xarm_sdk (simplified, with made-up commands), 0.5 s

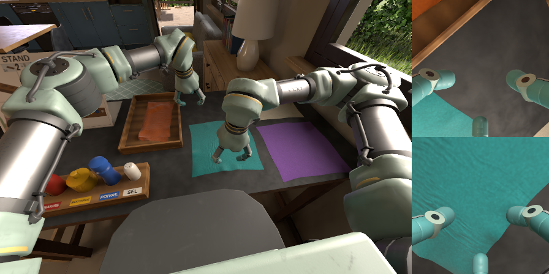R 383 -140 53, 13 0 -99, -99 3 -13, 60, tips 0 -38 147, 33 19 147, -33 19 147. L 656 -48 100, 34 -12 -93, 93 -13 35, 60, tips 0 38 147, 32 -19 147, -33 -19 147. Base. Head -10 48. Camera 104 -15 471, 65 -12 -75, -17 -98 0
right.set_servo_cartesian([382.6, -139.7, 52.8, -172.8, 0.1, -91.9])
right.set_gripper_position(358)
right.move_thumb(0.0, -37.7, 146.7)
right.move_index(33.0, 18.9, 146.8)
right.move_middle(-32.9, 18.8, 146.5)
left.set_servo_cartesian([656.0, -48.3, 99.7, 159.4, 3.8, 80.8])
left.set_gripper_position(356)
left.move_thumb(0.0, 37.9, 146.7)
left.move_index(32.5, -18.6, 146.9)
left.move_middle(-32.9, -19.2, 146.6)
base.move(0.0, 0.0, 0.0)
head.move(-10.0, 48.1)

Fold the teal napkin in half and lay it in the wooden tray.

right.set_servo_cartesian([384.9, -141.5, 38.3, -172.5, 0.1, -93.3])
right.set_gripper_position(357)
right.move_thumb(0.0, -37.8, 146.6)
right.move_index(33.2, 18.5, 146.7)
right.move_middle(-33.2, 19.3, 146.5)
left.set_servo_cartesian([617.5, -123.5, 69.9, 164.3, 1.5, 84.4])
left.move_thumb(0.0, 38.0, 146.7)
left.move_index(32.6, -18.6, 146.9)
left.move_middle(-32.5, -19.3, 146.4)
base.move(0.0, 0.1, 0.0)
head.move(-10.1, 48.1)
